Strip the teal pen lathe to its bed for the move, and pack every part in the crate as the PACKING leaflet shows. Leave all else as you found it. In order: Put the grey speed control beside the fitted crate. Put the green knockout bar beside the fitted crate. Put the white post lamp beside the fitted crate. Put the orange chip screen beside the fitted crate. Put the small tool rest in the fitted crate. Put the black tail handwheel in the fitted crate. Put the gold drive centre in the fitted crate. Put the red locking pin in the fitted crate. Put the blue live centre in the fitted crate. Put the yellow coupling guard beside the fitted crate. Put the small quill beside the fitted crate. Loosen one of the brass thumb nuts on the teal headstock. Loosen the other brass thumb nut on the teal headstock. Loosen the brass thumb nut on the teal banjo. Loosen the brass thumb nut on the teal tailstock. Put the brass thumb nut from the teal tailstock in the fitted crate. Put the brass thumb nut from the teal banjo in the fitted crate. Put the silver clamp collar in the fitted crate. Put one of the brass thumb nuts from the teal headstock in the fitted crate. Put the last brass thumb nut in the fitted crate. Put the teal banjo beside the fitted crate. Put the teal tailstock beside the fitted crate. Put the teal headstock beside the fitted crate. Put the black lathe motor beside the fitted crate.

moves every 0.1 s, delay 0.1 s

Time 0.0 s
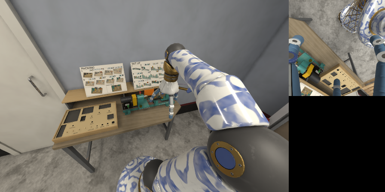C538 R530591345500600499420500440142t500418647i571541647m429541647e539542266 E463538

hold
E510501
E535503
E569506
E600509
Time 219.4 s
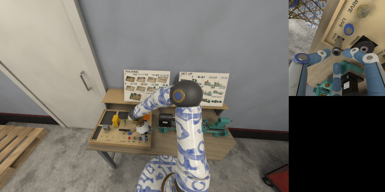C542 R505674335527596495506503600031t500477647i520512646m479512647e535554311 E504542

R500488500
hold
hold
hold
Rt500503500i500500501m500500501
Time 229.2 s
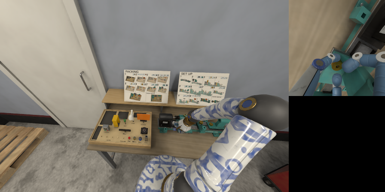C542 R572683349493598518510483598009t500500646i516510609m484510609e581554292 E504542

R522499497
R525499500t500503499
R514501494
R498501485
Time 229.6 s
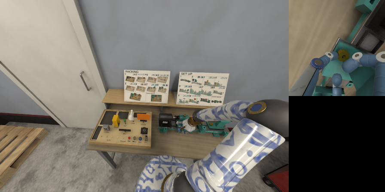C542 R579683349493598518511483598012t500496649i516510609m484510609e585555290 E504542

R482500487t500504498
R475499498t500501499
R480500512
R492499519t500499500
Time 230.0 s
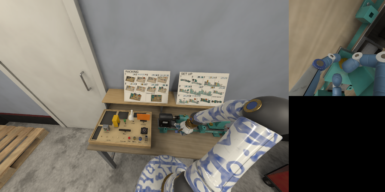C542 R572683345493598518510483598010t500501646i516510609m484510609e581553290 E504542

R507500511
R517500500
R522499498
R524500500
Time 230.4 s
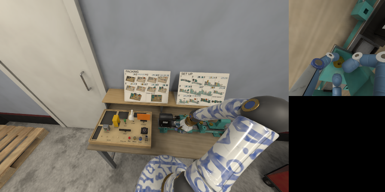C542 R576682349493598518510483598013t500495649i516510609m484510609e584555291 E504542

R514501494t500504498
R498500485t500505498
R482499487t500504499
R474500498t500502500e485494508
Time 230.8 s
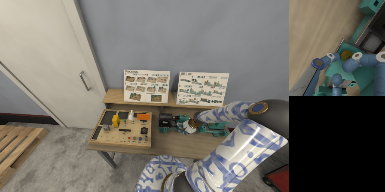C542 R578683345493598518511483598010t500499647i516510609m484510609e585554288 E504542

R480500513e491500512
R492500519500499500500t500499500e499505512
R506500511e506505503
R517500500e511504494
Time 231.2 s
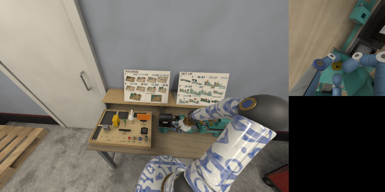C542 R572683349493598518510483598009t500500647i516510609m484510609e581554292 E504542

R522499497e514504491
R524500500t500503499e514505492
R514501494e506501492
R499500485t500506497e496494492
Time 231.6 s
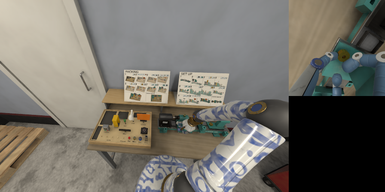C542 R579683347493598518510483598011t500498648i516510609m484510609e585555288 E504542

R482499487t500504498e487491500
R474500498t500501500e482493509
R480500513e488500514
R492500519t500499500e498505512
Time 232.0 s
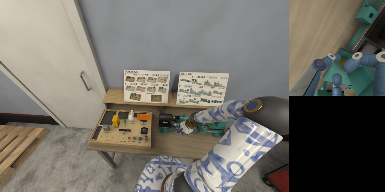C542 R572683345493598518510483598010t500501647i516510609m484510609e581553289 E504542

R506500511e507505503
R517500500e511504494
R522499498e513504491
R524500500e513505492
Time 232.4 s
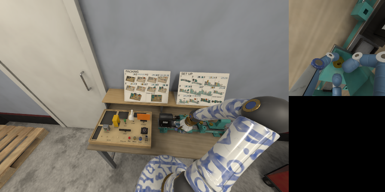C542 R575682349493598518510483598012t500496648i516510609m484510609e583554292 E504542

R514501494t500505498e506500492
R499500485e497494492
R482499487t500504498e487491500
R474500496t500501499e482492508
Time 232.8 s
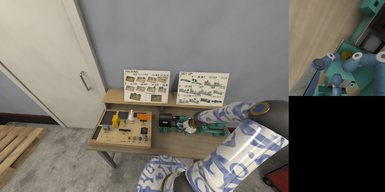C542 R578682345493598518510483598010t500499647i516510609m484510609e585554288 E504542

R481500502e487496508
Rt500499501e496499503
hold
R500500500
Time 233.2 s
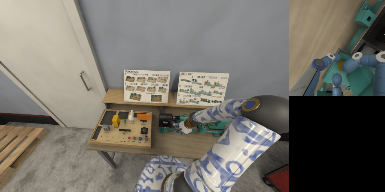C542 R572683345493598518510483598009t500500647i516510609m484510609e580552290 E504542

R499500502
R499500511
R500500518
R507500511
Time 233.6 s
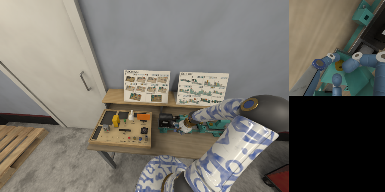C542 R571683348493598518510483598009t500500647i516510609m484510609e580553291 E504542

R516499500
R522499497
R524500500t500504498
R513501494
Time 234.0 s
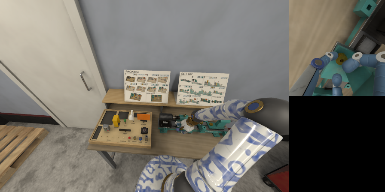C542 R578682349493598518510483598013t500494650i516510609m484510609e584555291 E504542

R498500485t500508496
R482499487
R474500498t500500499
R480500512t500498501
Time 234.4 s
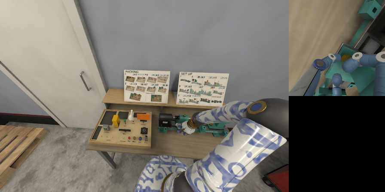C542 R575682345493598518510482598010t500502646i516510609m484510609e583553288 E504542

R492500519
R507500511e508506502
R517500500e513505492
R522499498e515504490
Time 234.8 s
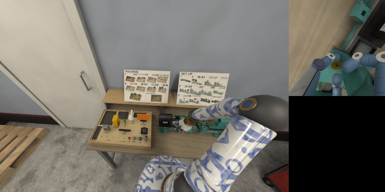C542 R573682349493598518510483598010t500499647i516510609m484510609e581554292 E504542

R524500500e514504492
R514501494t500506497e506500492
R498500485t500507496e496494492
R482499487t500504498e487491500
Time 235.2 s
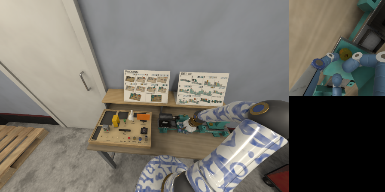C542 R579683347493598518510483598010t500499647i516510609m484510609e585555288 E504542

R474500498t500501500e483493509
R480500513t500499501e488499514
R492499519e497505512
R506499511e506505503
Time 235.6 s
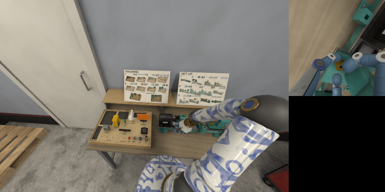C542 R572682348493598518510483598010t500501646i516510609m484510609e580553291 E504542

R516500500e511504494
R522500497e514504491
R525500500e514505492
R514501494t500506497e506500492
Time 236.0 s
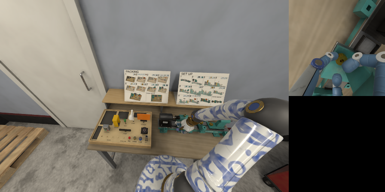C542 R578682349493598518510483598013t500495649i516510609m484510609e584555291 E504542

R498500485t500507496e496494492
R482500487t500504498e487492500
R475500499t500500501e483494509
R480500513t500499501e488499514
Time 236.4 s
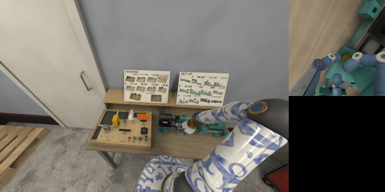C542 R575682345493598518510482598010t500502646i516510609m484510609e583553288 E504542

R492499519e498504512
R506499511e506505503
R516500500e511504494
R522500497e514504491
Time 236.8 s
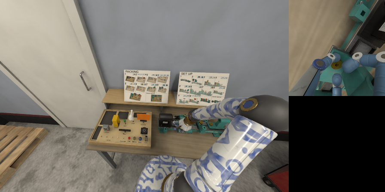C542 R573682349493598518510483598010t500499647i516510609m484510609e581554292 E504542

R525500500e513505492
R515501494t500506497e506500492
R499500485t500507496e496494492
R482499487e487491500
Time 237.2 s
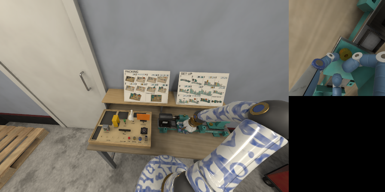C542 R579682346493598518510483598009t500500647i516510609m484510609e585555288 E504542

R474500498t500501500e483493509
R480500513t500499501e488500514
R492500519e498505512
R506499511e506506503
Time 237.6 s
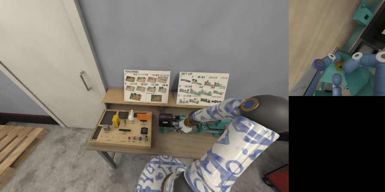C542 R571682348494598518510483598010t500501646i516510609m484510609e580553291 E504542

R517499500e511504494
R522500497e514504491
R524500500e514505492
R514501495t500506497e506500492
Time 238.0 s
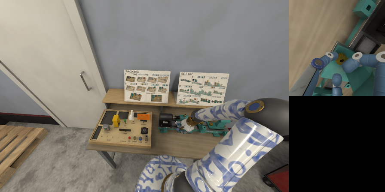C542 R578682349493598518510483598012t500495649i516510609m484510609e585555289 E504542

R499500485t500507496e496494492
R483500487e487491500
R474500498t500501500e483493509
R479500513t500499501e488499514
